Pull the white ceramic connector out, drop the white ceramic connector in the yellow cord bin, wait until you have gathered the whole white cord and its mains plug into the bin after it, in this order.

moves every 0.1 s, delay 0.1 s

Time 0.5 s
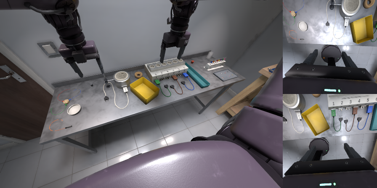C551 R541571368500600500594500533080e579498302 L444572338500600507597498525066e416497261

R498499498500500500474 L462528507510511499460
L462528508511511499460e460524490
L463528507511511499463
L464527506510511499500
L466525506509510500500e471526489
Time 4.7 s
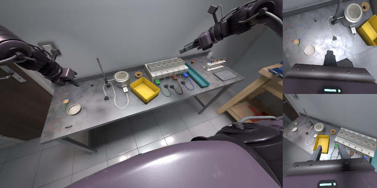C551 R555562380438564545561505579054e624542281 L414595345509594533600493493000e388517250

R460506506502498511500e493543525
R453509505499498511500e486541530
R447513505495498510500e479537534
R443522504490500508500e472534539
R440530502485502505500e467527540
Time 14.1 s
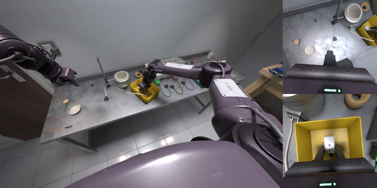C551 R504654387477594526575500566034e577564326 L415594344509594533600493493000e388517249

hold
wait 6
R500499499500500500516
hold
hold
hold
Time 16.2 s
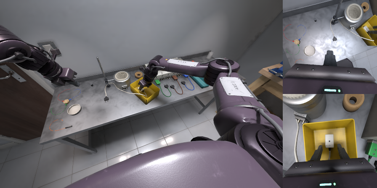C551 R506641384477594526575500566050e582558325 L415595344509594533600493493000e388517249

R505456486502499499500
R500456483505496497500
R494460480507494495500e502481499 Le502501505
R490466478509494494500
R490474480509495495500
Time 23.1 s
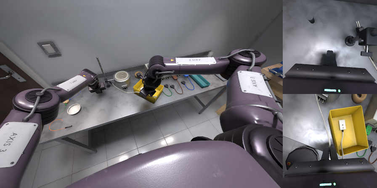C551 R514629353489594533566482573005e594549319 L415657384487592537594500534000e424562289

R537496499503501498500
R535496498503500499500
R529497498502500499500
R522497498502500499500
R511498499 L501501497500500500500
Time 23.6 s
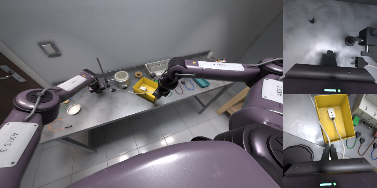C551 R532627353492592538566477571005e609550307 L415657384487592537594500534000e424563289

hold
hold
R500499499
hold
hold
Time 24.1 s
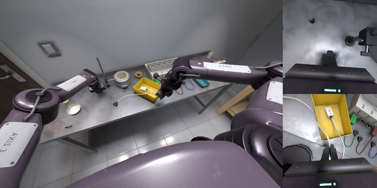C551 R534627353492592538566476571005e610550306 L415657384486592537594500534000e424562289

hold
hold
R494493500 L500494495
R488485501e488491512 L499484492
R480476503e481487518 L496470488
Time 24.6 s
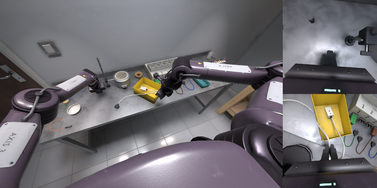C552 R533625353492592538566476571005e607548308 L415655383487592537594500534000e420559288

R475470507e474479521 L496461482500500500540
R475473518498500499500e471474521 L497456479500502499540
R478480531496499499500e471473518 L498457476499505497540
R483489541495498500500e470479516 L499457473498509496540
R488496545496498500500e471489515 L500459470497512495540
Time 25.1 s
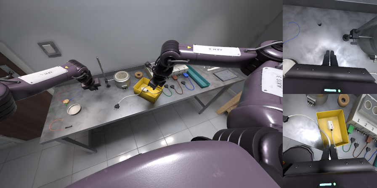C551 R521613364493594534565478573005e593536318 L414634374491592537596498529017e403541278

R489507543496499500500e471500516 L501458468497512495531
R489519538497499500500e469507517 L500458467498512495500e476483472
R491532527499499500500e475517514 L500459467498512494500e478486471
R493541515 L500460468497512494500e484485473
R496541507 L500460469497511495500e488485476
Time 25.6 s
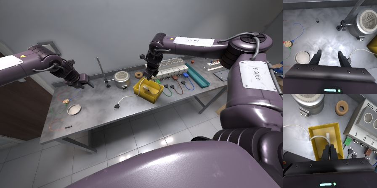C552 R516623384492596528563483576005e581541325 L415612357508594534599489507056e390530260

R499536504 L501463471498510496500e491487479
R500532501 L501472478498508497500
R500530499 L500481485498506497500
R500525499 L500490492
R500520500
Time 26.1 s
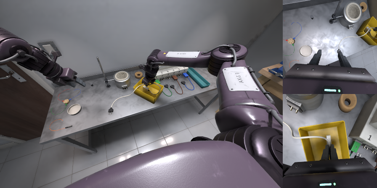C551 R514642387492596528563483576005e577549327 L414597346518594529598483492056e386526251

R500510499 L501499499
R501503498
hold
hold
R500499499500500500535
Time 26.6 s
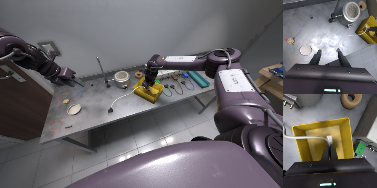C551 R514646387492595529563483576005e577550327 L414596345519594529598483492056e386525251

hold
hold
hold
hold
hold
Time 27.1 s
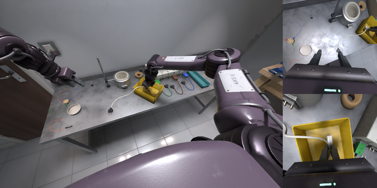C551 R514646387492596528563483576026e577550327 L414597345518594529598483492056e386525251

hold
hold
R501498499
R501490499
R500480499
R500468499
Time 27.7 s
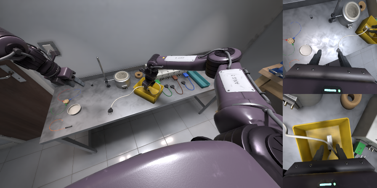C552 R514643387492595529563483576040e577548327 L414597345518594529598483492056e386525251

R501458498e502481498
R499450498e500478498
R496450496499501500516e497479498
R488458490498503500500e489483501
R479469483498506501500e483482502
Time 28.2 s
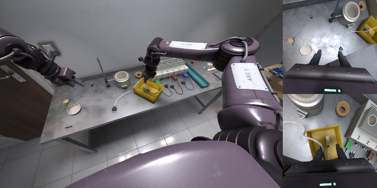C551 R513619386492596528564483575040e578538326 L414596345518594529598483492056e386525251

R470483477497511501500e473479503
R465494472496515501500e465482504
R461500469495516501500e461486504
R460503468495516502500e460490503
R459503467495515502500e459492501
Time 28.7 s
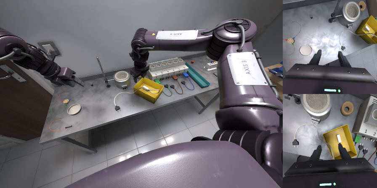C551 R495614372496597523580490558056e562528327 L414597345519594529598483492056e386525251

R459503467495515502500e459497500
R459503468496516502500e460504500
R460504468496516502500e461508499
R463505470495516502500e462509497
R466508472495516502500
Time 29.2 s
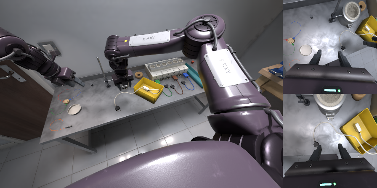C551 R472616355498599515595497532056e541529326 L415597345519594529598483492056e386526251

R469512474496513502500
R471517476497510502500
R473525477e472531497
R473533478e473539496
R477538481e475533493
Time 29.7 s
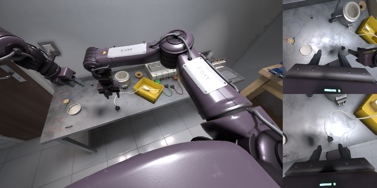C551 R455626341499600510599500514056e525543324 L415597345519594529598483492056e386525252

R482537485e478527492
R488529489e483521493
R493520492e487515494
R497510496e492508496
Re496502498
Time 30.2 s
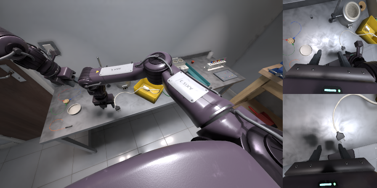C551 R447643335499599510599500515056e518552321 L415596345519594529598483492056e387525252

hold
hold
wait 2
R502499499
R503500499
hold
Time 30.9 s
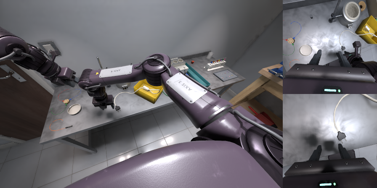C551 R446643335498599510599500515056e518552321 L415597345519594529598483492056e386525252

hold
hold
R504500500500498500500
R507501501501495501500
R511502503503491502500
R515503503504487502500
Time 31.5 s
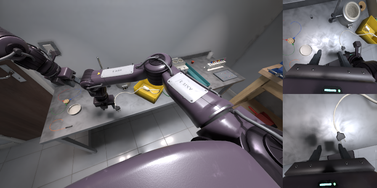C551 R448644336497599511598501520056e522552323 L415597345519594529598483492056e387525252

R517504504504485501500
R517505504505484502500
R516505504505484502500
R516505504504485502500e517494506
R512505503504487502500e515497505
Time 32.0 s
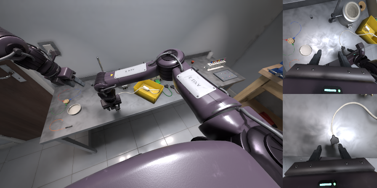C551 R456647338490598518588501548056e533550328 L415597345519594529598483492056e386525252

R509506502503489501500e509501503
R505513503
R502519505501498500500
R500520504
R500517502
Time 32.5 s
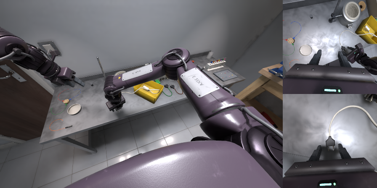C551 R459654341486597520581500559056e535553328 L415596345519594529598483492056e386525252

R500509501
hold
hold
R501499499500500501460
R501499499500500501460
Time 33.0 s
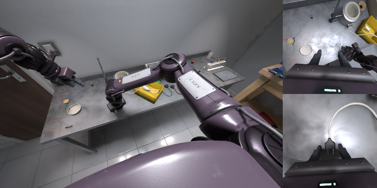C551 R459657341486597520581500559056e535555328 L415597345519594529598483492056e386525252

R501499499500500500460
hold
R501499499500500500460
R501499499500500500490
R502499499500500500490
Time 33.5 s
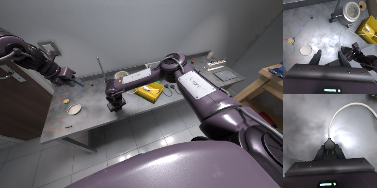C551 R459657341486597520581500559034e535555328 L415597345519594529598483492056e386525252

R502500500500500500490
R501500500
hold
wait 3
R501490498
R502478497e503486502
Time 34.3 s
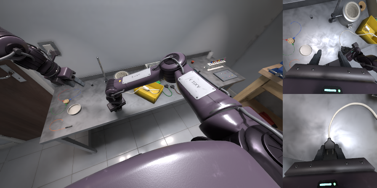C551 R459656341486597520581500559034e535554328 L415597345519594529598483492056e386525252

R505464498e507479502
R508454499e512474502
R511448501502498501500e519471502
R513446504503496502500e523471501
R514445506503496502500e524472499
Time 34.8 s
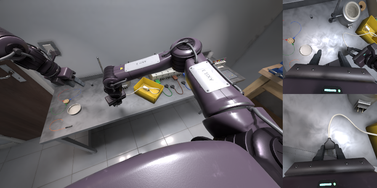C551 R463631342483596522579500561034e544540329 L415597345519594529598483492056e386525252

R515447506503496502500e524473497
R515447505503496502500
R515446505503496501500
R516447506504496501500e522475491
R518448508504496502500e524468486
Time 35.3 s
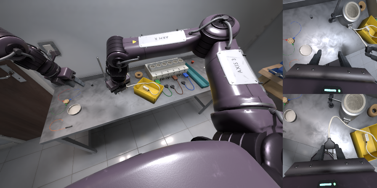C551 R470602345478594527574498567034e558525326 L414597345519594529598483492056e386525251

R521450511503496502500e526472485
R524451515504496501500e526475484
R529455518505495498500e523476482
R533459521506495495500e519474479
R535464524506495495500e517478479
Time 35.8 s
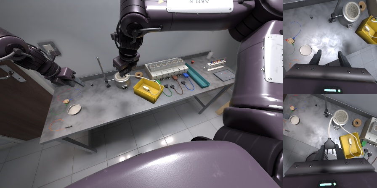C551 R484577354477592532567491573034e573509316 L414597345519594529598483492056e386525252

R537466526507495494500e516480479
R539469528507495494500e515484481
R539471528507495494500e514490485
R539472528506495495500e512495489
R536474526506495495500e510496491
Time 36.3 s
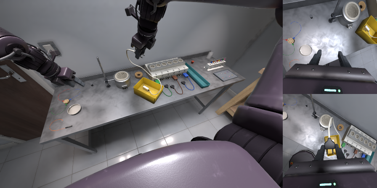C551 R505560370482590541558476578034e583502306 L414597345519594529598483492056e386525252

R528480520505496496500
R519486513504498497500
R509493506502499498500
R503497501
hold
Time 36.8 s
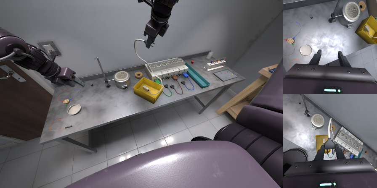C551 R514554377485588545553469579034e585502303 L414597345518594529598483492056e386526252

hold
hold
hold
R500500498
R499500498
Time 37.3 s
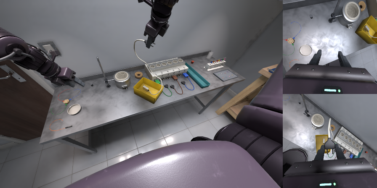C551 R514554376485588545553469579034e585502303 L414597345518594529598483492056e386526252

hold
hold
hold
R502504496500497499500
R504510494500494497500
R507517493500490495500
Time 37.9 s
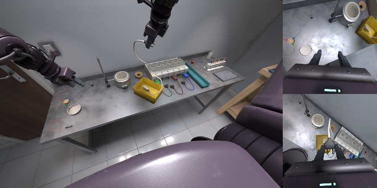C551 R514555376485588544550468581034e586502303 L414597345519594529598483492056e386525252

R508523490500487493500
R509526489500485492500
R509527489500484492500e506506501
R509528488499484492500e505505500
R509527488500485492500
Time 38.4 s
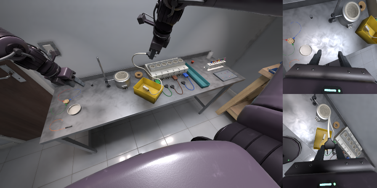C551 R518569371486591540522464590034e591506303 L414597345519594529598483492056e386526252

R510527489500485492500
R510527491500484491500
R507523493500484492500
R506519495499484493500e503511508
R505515497500483494500e503512508
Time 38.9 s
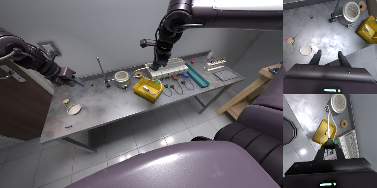C551 R522583366489593536489463592034e595511305 L414596346518594529598483492056e386525252

R504513498500483494500e501506504
R503511498500483494500e499504503
R503510498500483495500e500507505
R503511499500483495500e501510507
R504511500500483494500e499507506
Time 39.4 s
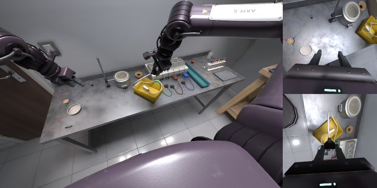C551 R524590366488594531455467583034e596516307 L414597346518594529598483492056e386525252

R504511500500484494500
R503511499500483495500
R503511499500483495500e498507506
R504511500500483495500e498509507
R504511500500483494500e497506506
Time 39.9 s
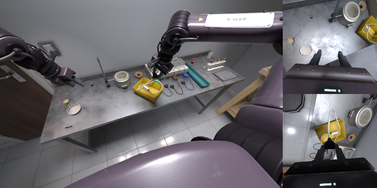C551 R526597366489596527428473564034e596519309 L414597345518594529598483492056e386525252

R503511500501483494500
R503511499501483495500
R503511499500484495500e496505506
R504511500500484494500e496508508
R504511500500483494500
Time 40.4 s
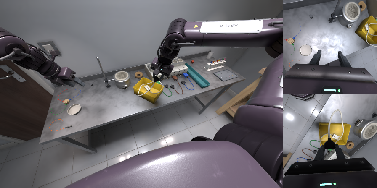C551 R528604367491597524409482537034e595522311 L414597345518594529598483492056e386525252

R503511500500483495500
R503511499500483495500
R504510499500484495500e494505506
R504509500500485495500e495508507
R503507500500488496500e495507506
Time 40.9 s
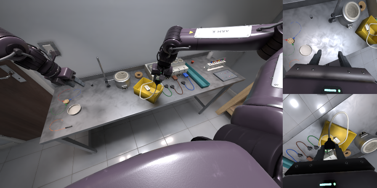C551 R530610367494597521400492506034e594524313 L414597345518594529598483492056e386525252

R502505500500492497500
R501502499
R500499498500499500500
R500499498
hold
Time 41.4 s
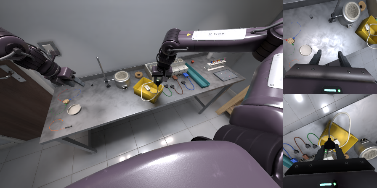C551 R530612368495598521400496496034e594525314 L414596345518594529598483492056e386525251

hold
R501499499501497499500
R502499498501493498500
R503499497500490498500
R504499497500488497500
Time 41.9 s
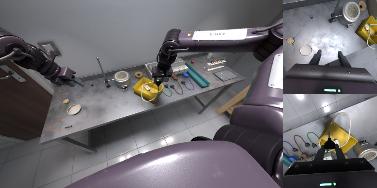C551 R531612367495598521401498487034e594525313 L414596345518594529598483492056e386525252

R505499497501487497500
R504499497501486497500
R504499497501486497500
R505499497501486497500
R505499496501486496500e502505501
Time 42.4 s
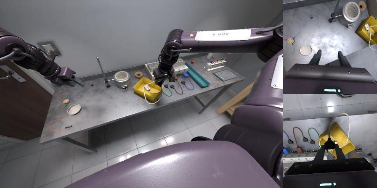C551 R534612366496598521408504461034e596525312 L414596345518594529598483492056e386525252

R504499496501486496500
R505500497500486497500
R504500498500486497500
R503500498501486497500
R502500498501486497500
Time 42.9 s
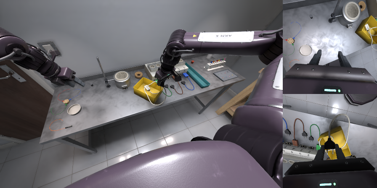C551 R536613365496598521422510438034e598526311 L414597345518594529598483492056e386525252

R501500499501486497500
R500501500501486496500
R498502501501486496500
R495504502500486497500
R488508507499486498500e486505512
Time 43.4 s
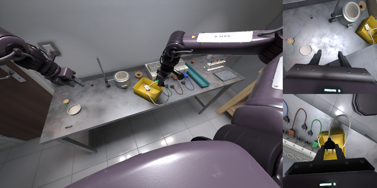C551 R535614366497598521443516420034e597526312 L414597345518594529598483492056e386525252

R481512511498486498500e477506518
R475515515498486498500
R470516518498486498500
R468517519498486498500
R469517519498486498500e460514519
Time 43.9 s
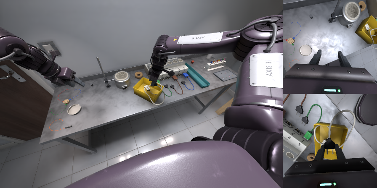C551 R521623375496599516467513407034e580528322 L414597345518594529598483492056e386525251

R470517518498486499500e460517517
R472518517498486499500
R477518513499488499500
R484520509499490499500
R490523506500491499500
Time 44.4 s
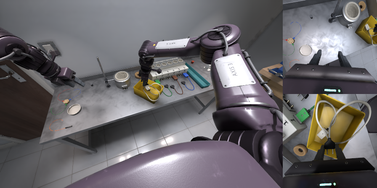C552 R507634384496599510491510401034e561536329 L415597345518594529598483492056e386525251

R493526504500491499500e482524505
R494528503500491499500
R495528502500492499500
R496524502501493500500
R497519501501494500500
